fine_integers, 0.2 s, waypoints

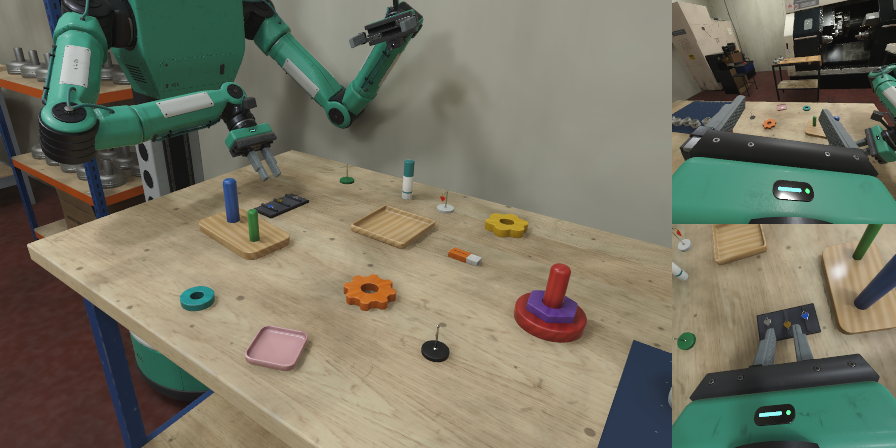R 525 -69 72, 71 -1 -71, -1 -100 1, 26. L 676 132 379, 36 -93 -7, -89 -33 -31, 110. Base. Camera 1384 -727 474, -62 64 -45, 72 70 0
52463,-6934,7246,28948,-68,12012,2567,67573,13162,37855,14195,-13375,16404,11000,0,0,0

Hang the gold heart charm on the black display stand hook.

52279,-6906,6762,28945,-73,12013,2567,67570,13155,37857,14186,-13384,16412,11000,4,1,2
